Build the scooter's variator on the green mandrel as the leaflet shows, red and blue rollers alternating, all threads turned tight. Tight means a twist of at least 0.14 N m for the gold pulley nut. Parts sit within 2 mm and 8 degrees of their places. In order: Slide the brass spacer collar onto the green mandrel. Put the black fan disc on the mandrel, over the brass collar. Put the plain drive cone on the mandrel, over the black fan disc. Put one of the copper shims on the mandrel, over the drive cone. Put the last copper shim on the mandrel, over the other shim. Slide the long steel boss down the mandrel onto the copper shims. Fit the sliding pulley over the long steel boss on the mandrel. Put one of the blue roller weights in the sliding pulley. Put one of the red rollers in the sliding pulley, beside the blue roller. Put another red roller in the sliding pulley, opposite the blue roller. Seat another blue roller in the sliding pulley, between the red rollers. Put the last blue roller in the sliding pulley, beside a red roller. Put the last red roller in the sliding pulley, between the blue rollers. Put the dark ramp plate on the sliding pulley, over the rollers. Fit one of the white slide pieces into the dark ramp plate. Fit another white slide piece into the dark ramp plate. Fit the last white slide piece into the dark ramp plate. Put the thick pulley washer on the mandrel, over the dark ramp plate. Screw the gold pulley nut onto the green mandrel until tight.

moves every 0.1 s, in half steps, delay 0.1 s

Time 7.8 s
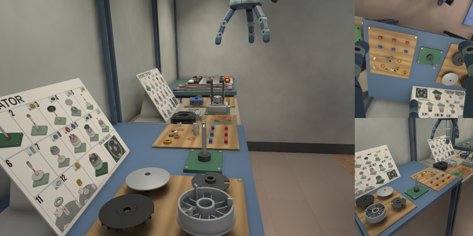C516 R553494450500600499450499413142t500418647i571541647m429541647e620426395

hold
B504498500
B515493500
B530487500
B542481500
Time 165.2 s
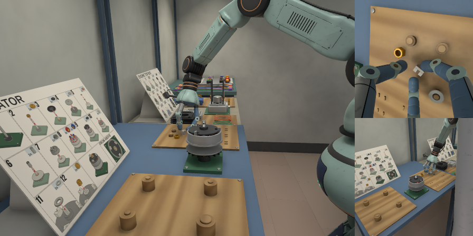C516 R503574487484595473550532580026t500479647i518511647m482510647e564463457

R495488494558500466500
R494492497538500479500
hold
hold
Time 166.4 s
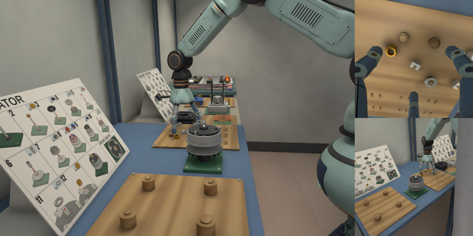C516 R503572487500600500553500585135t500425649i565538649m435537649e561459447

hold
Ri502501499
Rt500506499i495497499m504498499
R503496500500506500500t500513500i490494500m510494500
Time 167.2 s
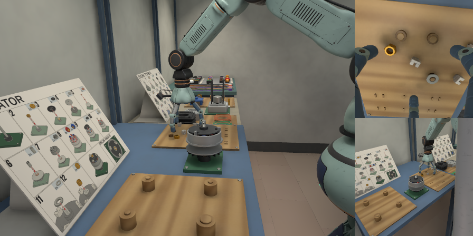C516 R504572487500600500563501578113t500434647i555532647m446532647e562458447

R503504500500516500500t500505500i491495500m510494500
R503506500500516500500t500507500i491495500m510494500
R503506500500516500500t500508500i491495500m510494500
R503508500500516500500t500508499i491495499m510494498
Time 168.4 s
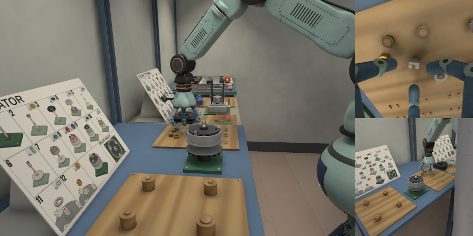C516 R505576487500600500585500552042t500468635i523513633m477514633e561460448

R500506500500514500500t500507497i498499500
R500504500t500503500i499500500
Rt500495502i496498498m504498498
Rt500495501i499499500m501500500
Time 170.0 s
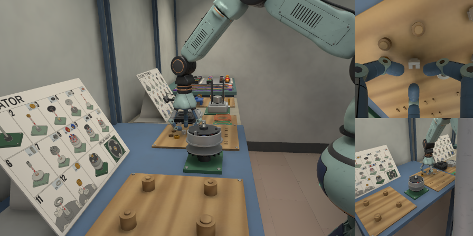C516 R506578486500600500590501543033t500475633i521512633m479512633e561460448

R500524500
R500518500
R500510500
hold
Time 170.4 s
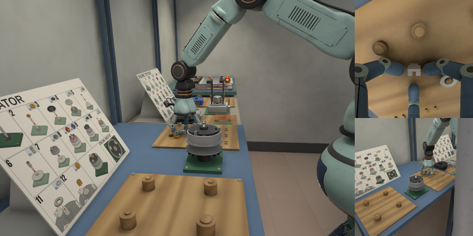C516 R506582486500600500590500543033t500475633i521512633m479512633e559463449

hold
Rt500511500i495498500m509495500
hold
Rt500504500i495497500m505497500
Rt500499500i498498500m504498500
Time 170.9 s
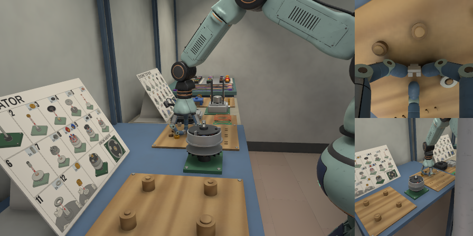C516 R506582486500600500590500543019t500484633i517511633m486508633e559463449

Rt500499499i498498498m502499498
Rt500502498i498498498
Rt500503498i497498498m502499498
hold
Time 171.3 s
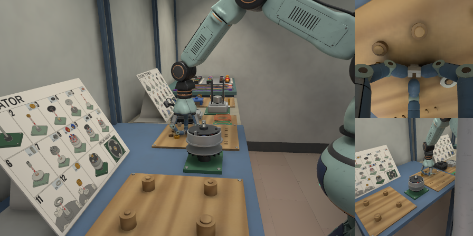C516 R506582486500600500590500543017t500483632i516510632m488507631e559462449

R501490499
R503474494500498500500
R508460479500496500500i498497499
R517454457500492500500
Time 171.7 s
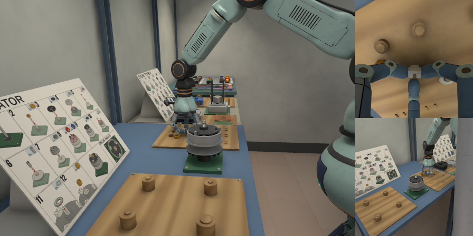C516 R506577484499600500590501544016t500484632i515510632m489506631e561458447

R524450440500486500500
R528448430499484499500
R531448425499484499500
R530448421499484499500
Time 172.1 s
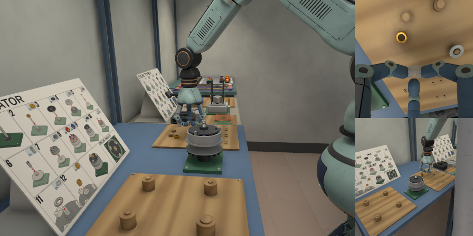C516 R511567471499600500585501553016t500484632i516510632m489506631e569446437

R530448423499484499500
R532448422499484499500
R533450421499484499500
R532452422499482499500
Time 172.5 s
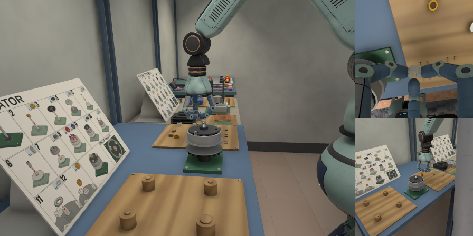C516 R518556454499600500578500563016t500484632i516510632m489506631e579435426

R532458419499482499500
R533468412499484499500t500502500i499496498
R533482415499484499500
R533500418499484499500
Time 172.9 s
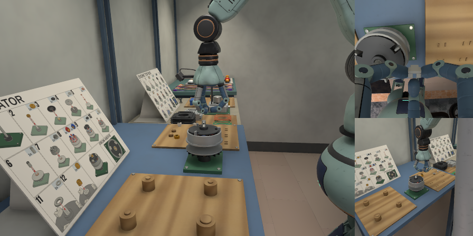C516 R526548433500600500568500574016t500483633i516509632m489506631e590428417

R525520436497486500500
R514534462499488501500
R505534482500492500500
R500516494
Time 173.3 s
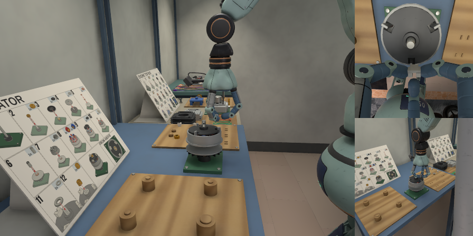C516 R530553424499600500561500579016t500483633i516509632m489506631e589428415

R501504499
hold
hold
R500502500493508501500
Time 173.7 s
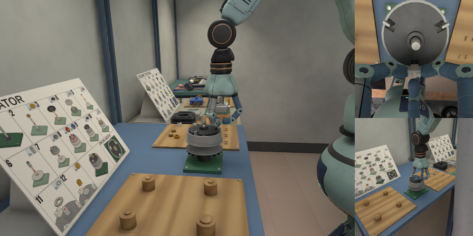C516 R530554423500600500561500579016t500483633i516509632m489506631e589428415

R501506499489516502500
R503510500493512501500
R501512501
R500508500
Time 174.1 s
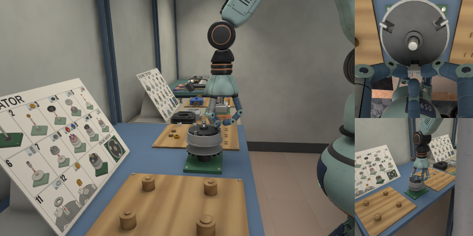C516 R531555423499600495567505574016t500483633i516509632m489506631e588429416

hold
hold
hold
R499500501
R499502501
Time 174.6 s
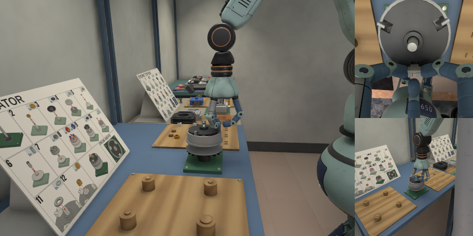C516 R531556423499600495567505574016t500483633i516509632m489506631e588429416

R499504501
R500506500t500502499i499498499
Rt500501500i499499500
R500502500t500499500i501500500m499501500
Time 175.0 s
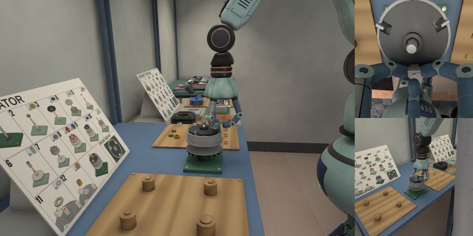C516 R530557423499600495567505574016t500483633i517509632m489506631e587429417

Rt500497500i503501500m497502500
Rt500495499i505502499m495503500
Rt500492500i506504500m492504501
Rt500495500i502502500m493504502
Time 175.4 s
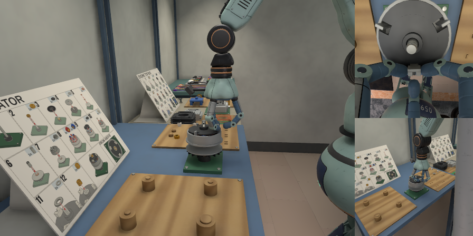C516 R530557423499600495567505574024t500479633i520510632m486509631e587429417

hold
Rm497502501
hold
hold
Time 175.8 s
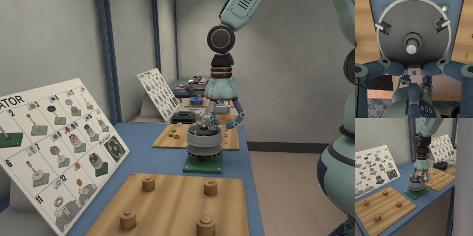C516 R530557423499600495567505574033t500475633i521512632m479512632e587429417

hold
R500486500
R499468501
R498446510500498500500
R496434525500492500500
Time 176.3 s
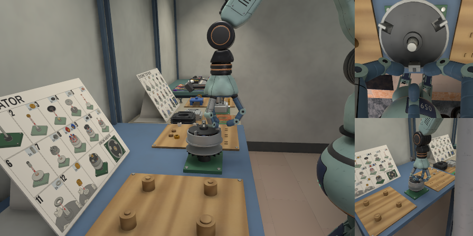C516 R530552423499600495566505575033t500475633i521512632m479512633e592427416

R492456556501480501500
R489488586503470500500
R486512600503466500500
R485524598503466500500
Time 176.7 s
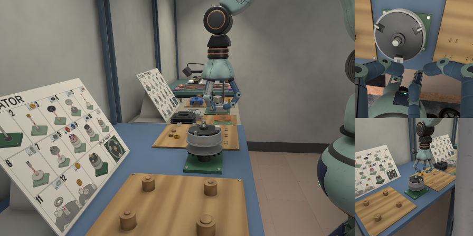C516 R528546440499600496550504586033t500475633i521512632m479512633e591428420

R485532596503464500500
R486536594503464500500
R486536594504466502500
R486538594504466502500
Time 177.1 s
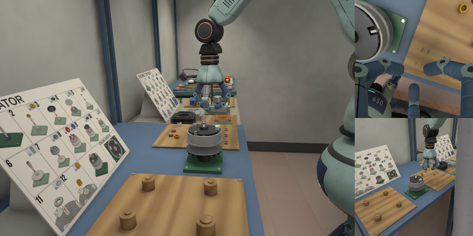C516 R526552459500600496529504596033t500475633i521512632m479512633e582434430

R486538594501464501500
R488536593501466501500
R488536593504466502500
R486538594504464502500
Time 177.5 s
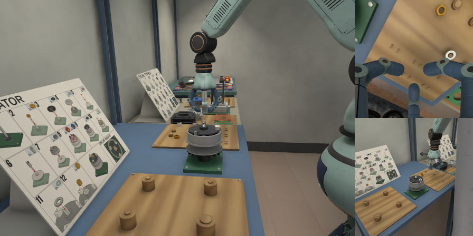C516 R523561482499600497499503600033t500475633i521512632m479512633e575444442

R486538594503464500500
R486538591503466500500
R486540591503466500500
R488542584503466500500
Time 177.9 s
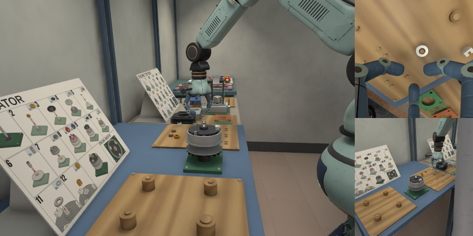C516 R520568500500600498476502597033t500475633i521512632m479512633e570456455

R492542559503470500500
R494540532504478502500
R498524513
R500508503501496501500
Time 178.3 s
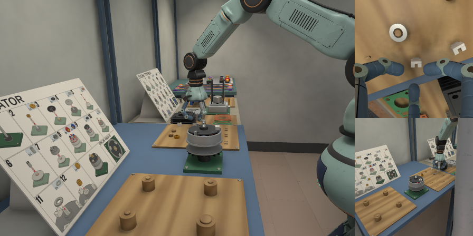C516 R519577512500600499457501590033t500475633i521512632m479512633e567465461

hold
R500500500500500500500
hold
R499502499
R499510499
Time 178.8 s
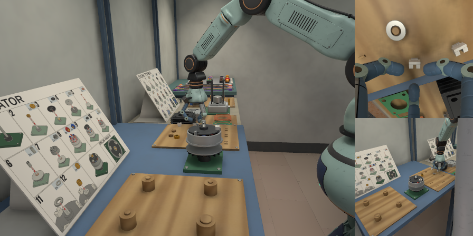C516 R518578512500600500457500590033t500475633i521512632m479512633e567465461

R497520500
R497522500
R499518501
R500510500
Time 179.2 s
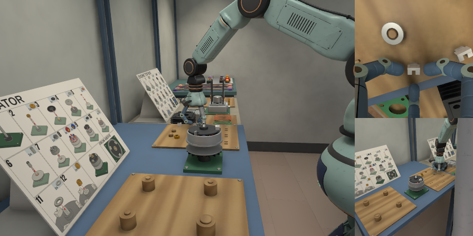C516 R518582512500600500457500590033t500475633i521512632m479512633e566467462

hold
hold
Rt500507500i495498500m505497500
Rt500502500i499500500m501499500
Rt500503498i497498498m503498498
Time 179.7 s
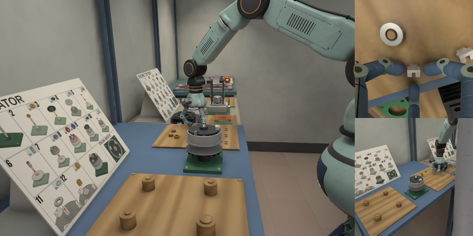C516 R518582512500600500457500590028t500479633i519511632m481511633e566468462

Rt500504500i496498500m504497500
Rt500503500m504498500
Rt500503501i497498501m503498501
Rt500499500i501500500m504498500
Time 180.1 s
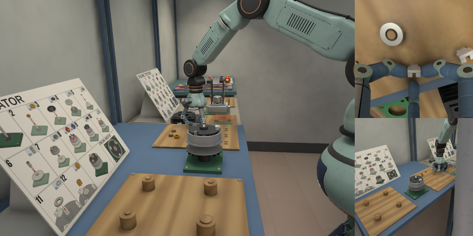C516 R518582512500600500457500590021t500482633i516510632m484509632e566468462

Rt500501499i498499499m502499499
Ri498498498m502499498
Rt500503499i496498499
R500498500i497498499
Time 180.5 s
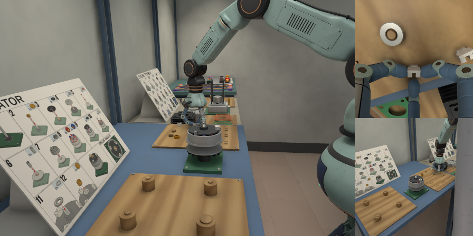C516 R518582512500600500457500590018t500482632i515509632m487507631e566468462

R500482497500498500500
R500464489500496500500i498497499m501499500
R497456462500486500500
R496460433500476500500
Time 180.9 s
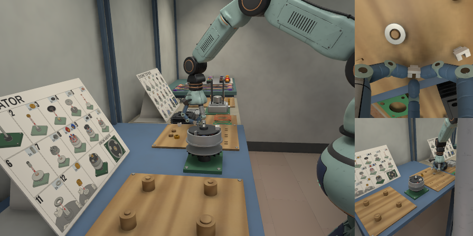C516 R518577510499600500454500589017t500483632i514510632m488507631e567462458

R496462416500470500500
R495462409500466500500
R495462406499466499500
R497462405499466499500
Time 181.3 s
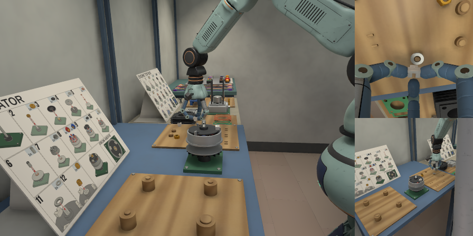C516 R517569491499600500434499576016t500483632i514510632m488506631e569450446

R495462406499466499500
R494462408499466499500
R495462406497466500500
R495464406497466500500
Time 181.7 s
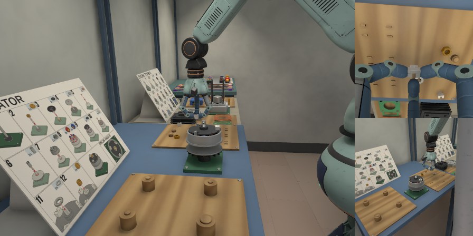C516 R516560471500600500417500556016t500483632i514509632m488506631e573441435

R495464406500466500500
R495464406500466500500i498496498
R495472406499466499500
R497484411499466499500
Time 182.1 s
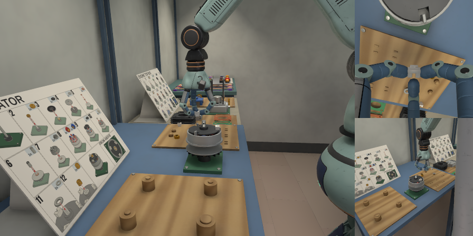C516 R515552450499600500405499532016t500483632i515509632m488506631e578435424

R497504432497472500500
R498518456497478500500
R498516480499488499500
R500506497500496500500
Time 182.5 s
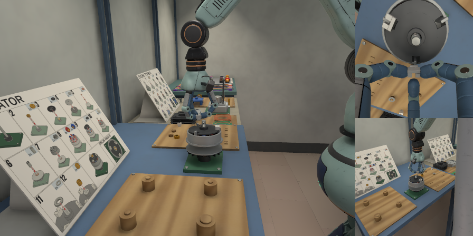C516 R514553436500600500401500513016t500483632i515509632m488506631e577435421

hold
hold
R500502500497500500500
R500504497496500498500
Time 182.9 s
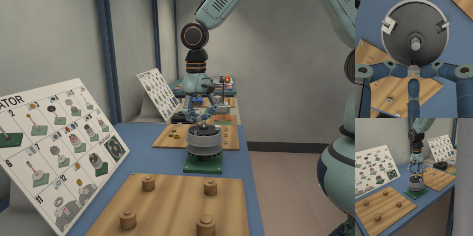C516 R514554436500600499401500512016t500483632i515509632m488506631e578435421

R500508497
R500512500
hold
hold
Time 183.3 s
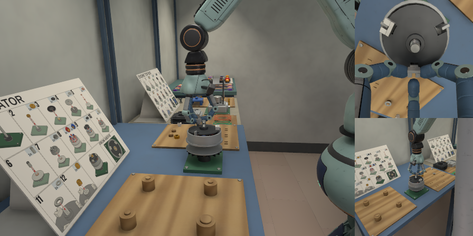C516 R514556436501600498401501513016t500483632i515509632m488506631e576436421

hold
R499502499
R497504500
R497506500
R499508501i499497499
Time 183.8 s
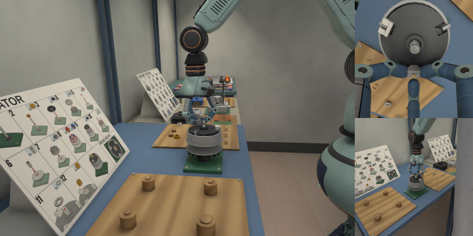C516 R514556436501600498401501513016t500482632i515509632m488506631e576436422

R500506500t500501500i500499500
Rt500499500i501501500m499501500
Rt500497500i503502500m497502500
Rt500495499i504503499m495503500
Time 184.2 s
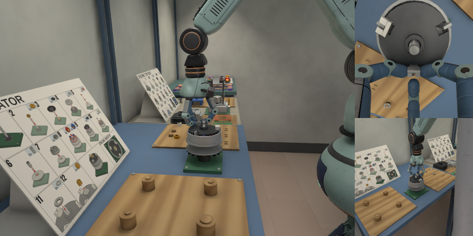C516 R514557436500600498401501513018t500481633i516510633m488507631e575436422

Rt500493500i506503500m492504501
Rt500496500i504502500m493504501
Rm495503501
Rm498502501
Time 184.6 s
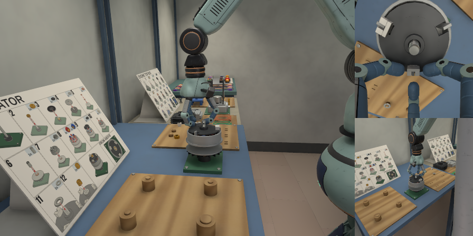C516 R514557436500600498401501513032t500475633i521512632m480511631e575436422

Rm499501501
hold
hold
R500484500
R500466503
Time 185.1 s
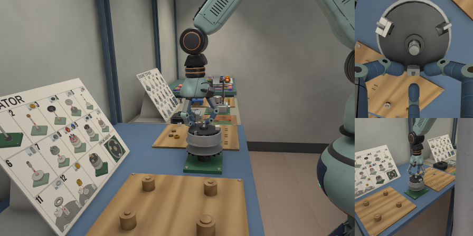C516 R514556436501600498401501513033t500475633i521513632m479512632e576436421

R498442510500502500500
R496434522500504500500
R491468555500508500500
R484512586501512499500
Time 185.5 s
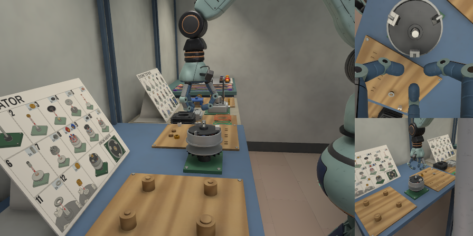C516 R513546445500600498401501517033t500475633i521513632m479512632e580433422

R479534598501514499500
R479536598500514500500
R483536597501516501500
R485538596503516500500
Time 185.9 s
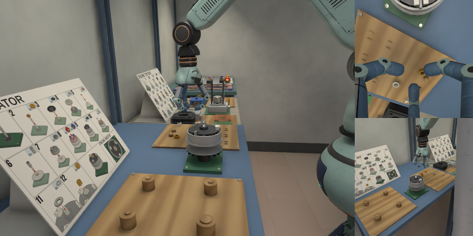C516 R509553464500600498404501527033t500475633i521513632m479512632e572441433

R482538598503514500500
R482536598501514501500
R483536597501514501500
R483536597503514500500
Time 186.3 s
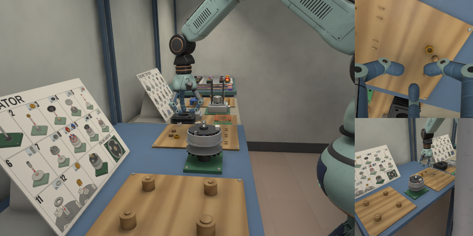C516 R505561485500600498407501537033t500475633i521513632m479512632e565453445

R483538597503516500500
R482538598501516501500
R481540594501514501500
R484542586503514503500
